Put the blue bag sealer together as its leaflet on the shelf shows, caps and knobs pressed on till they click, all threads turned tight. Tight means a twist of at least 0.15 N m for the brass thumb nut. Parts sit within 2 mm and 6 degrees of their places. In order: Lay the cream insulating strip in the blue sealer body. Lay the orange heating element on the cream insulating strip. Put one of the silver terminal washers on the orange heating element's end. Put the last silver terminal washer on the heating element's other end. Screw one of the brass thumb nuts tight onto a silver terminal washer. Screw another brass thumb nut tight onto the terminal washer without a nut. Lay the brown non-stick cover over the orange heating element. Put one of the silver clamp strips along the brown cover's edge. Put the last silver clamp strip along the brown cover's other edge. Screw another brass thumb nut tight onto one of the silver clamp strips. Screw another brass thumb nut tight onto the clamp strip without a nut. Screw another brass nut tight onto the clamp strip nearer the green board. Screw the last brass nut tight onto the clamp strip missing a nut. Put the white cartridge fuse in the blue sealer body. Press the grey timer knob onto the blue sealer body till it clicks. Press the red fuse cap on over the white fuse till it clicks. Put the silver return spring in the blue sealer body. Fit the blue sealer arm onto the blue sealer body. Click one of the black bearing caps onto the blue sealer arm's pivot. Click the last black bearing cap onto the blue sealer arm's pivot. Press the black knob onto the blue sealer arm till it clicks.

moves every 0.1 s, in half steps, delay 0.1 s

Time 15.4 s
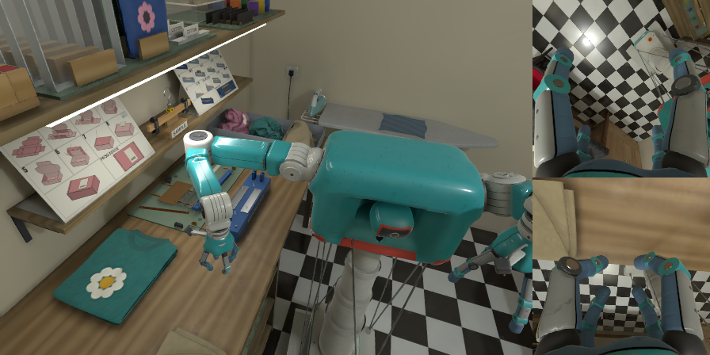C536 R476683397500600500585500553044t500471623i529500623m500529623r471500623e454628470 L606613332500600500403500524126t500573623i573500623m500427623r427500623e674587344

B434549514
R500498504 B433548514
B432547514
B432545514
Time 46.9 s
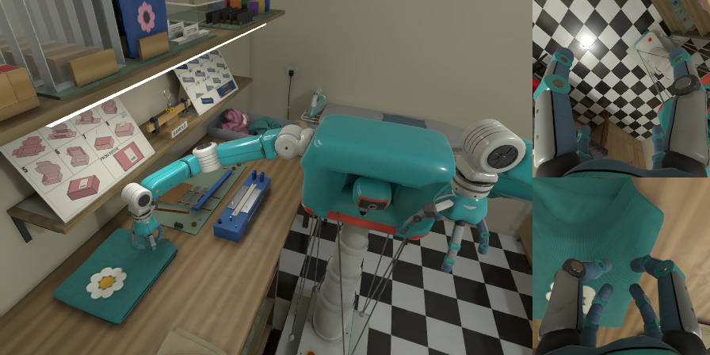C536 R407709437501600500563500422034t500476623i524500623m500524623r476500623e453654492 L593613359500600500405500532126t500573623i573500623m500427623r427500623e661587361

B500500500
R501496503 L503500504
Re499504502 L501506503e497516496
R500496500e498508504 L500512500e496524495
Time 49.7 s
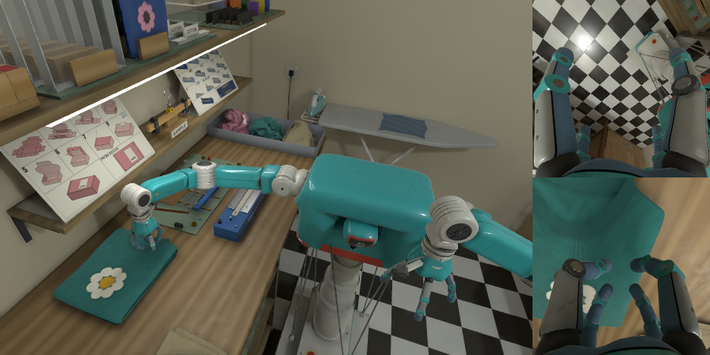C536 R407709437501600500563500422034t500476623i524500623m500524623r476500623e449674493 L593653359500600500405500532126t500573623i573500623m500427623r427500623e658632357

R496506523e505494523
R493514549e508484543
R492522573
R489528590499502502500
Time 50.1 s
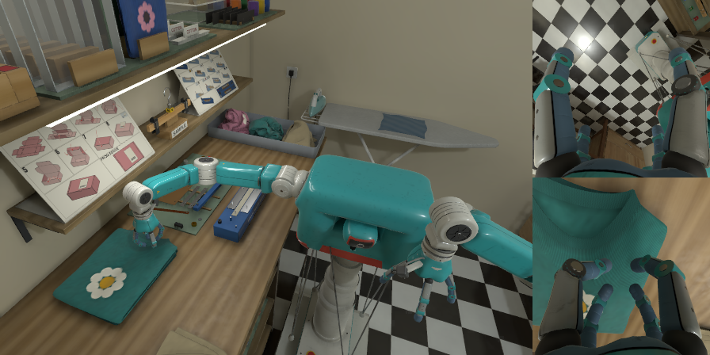C536 R406712444501600501563500422034t500476623i524500623m500524623r476500623e450672498 L593653359500600500405500532126t500573623i573500623m500427623r427500623e658633357

R488530601502502505500
R488524605503500511500
R488512605506500517500
R489504606509500521500
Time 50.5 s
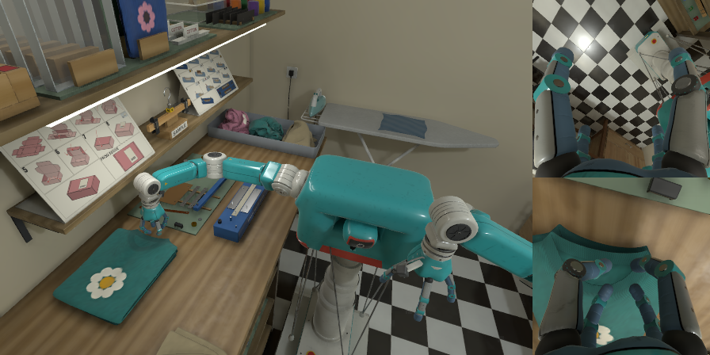C536 R403718465495600501562504422034t500476623i524500623m500524623r476500623e455676513 L593653359500600500405500532126t500573623i573500623m500427623r427500623e658633357

R489498606510500524500
R489498606509502525500
R489498606509500525500e551520560
R490498602510500524500e553528552
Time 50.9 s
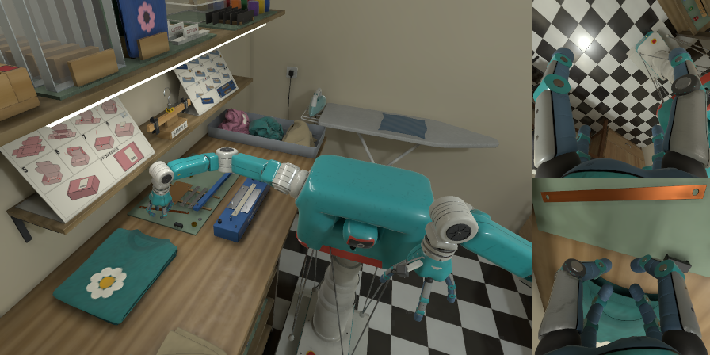C536 R400718488477597508559520422034t500476623i524500623m500524623r476500623e466679529 L593653359500600500405500532126t500573623i573500623m500427623r427500623e658633357

R491498591509500521500e547524542
R491498578506500517500
R494498556505500512500
R496500537503500506500
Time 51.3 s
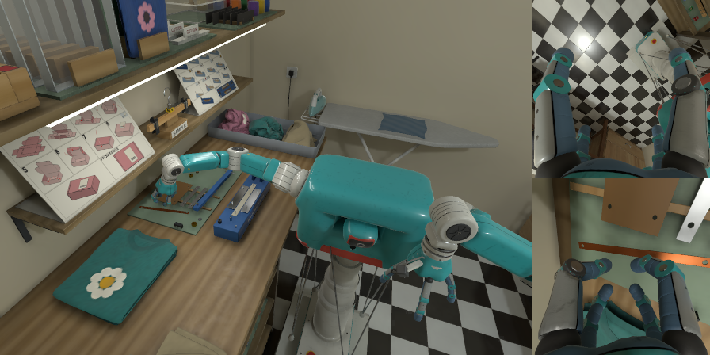C536 R398718505464592512556532424034t500476623i524500623m500524623r476500623e476684539 L593653359500600500405500532126t500573623i573500623m500427623r427500623e658632357

R498500517503500504500
R500498504
hold
hold
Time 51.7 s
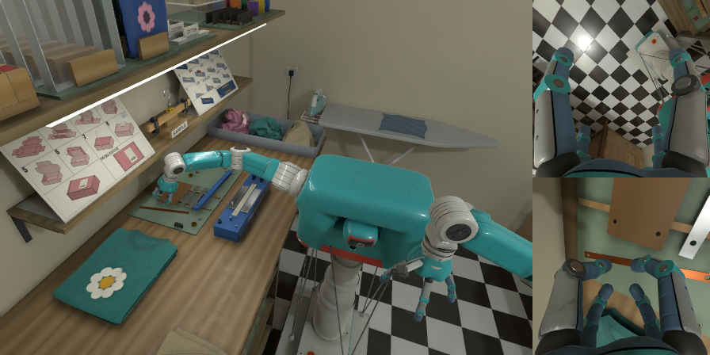C536 R397718510461591514555535424034t500476623i524500623m500524623r476500623e479684541 L593653359500600500405500532126t500573623i573500623m500427623r427500623e658632357

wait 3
R499500497
hold
R500498500
hold
hold
R509496484497500494500
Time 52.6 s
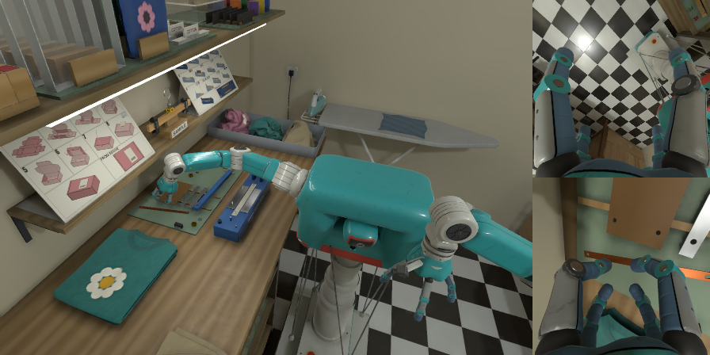C536 R397719510461591514555535424034t500476623i524500623m500524623r476500623e478684541 L593653359500600500405500532126t500573623i573500623m500427623r427500623e658632357

R518494464494500485500
R527494444492500477500
R534494430489500471500
R536492422488500468500
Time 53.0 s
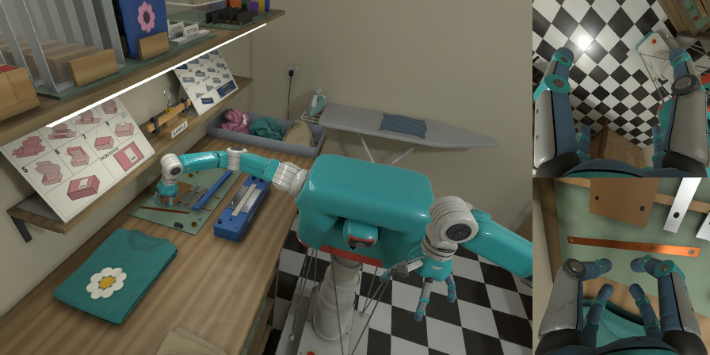C536 R402718501473596509559524423034t500476623i524500623m500524623r476500623e475683538 L593653359500600500405500532126t500573623i573500623m500427623r427500623e658632357

R536490422490500469500e462480465
R533490432490500472500e469466474
R528492445492500477500e478468481
R519496462494500483500e486472488
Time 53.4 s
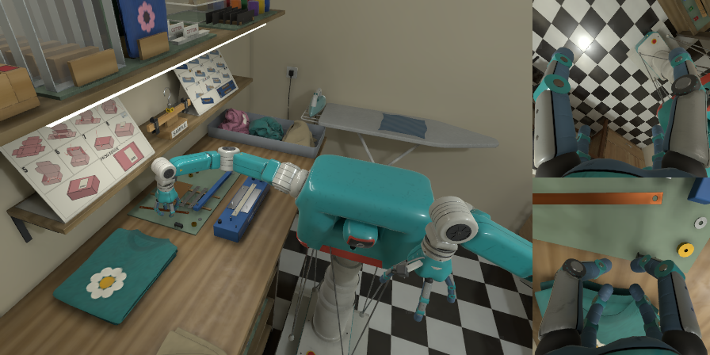C536 R410716484495600502562505422034t500476623i524500623m500524623r476500623e467679531 L593653359500600500405500532126t500573623i573500623m500427623r427500623e658632357

R511496476495500488500e488478489
R506496489
hold
hold
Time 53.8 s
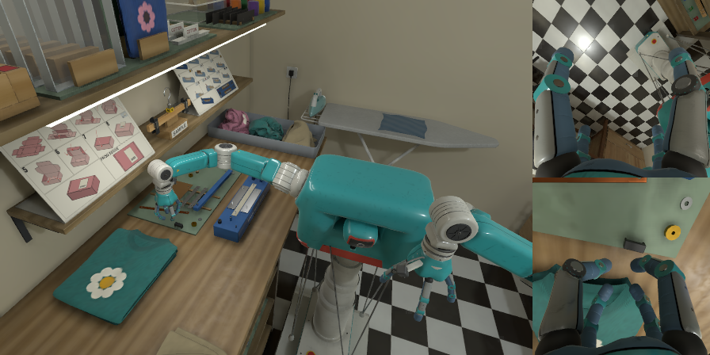C536 R412716480502600500562499422034t500476623i524500623m500524623r476500623e465674529 L593653359500600500405500532126t500573623i573500623m500427623r427500623e658632357

hold
hold
hold
B496500500
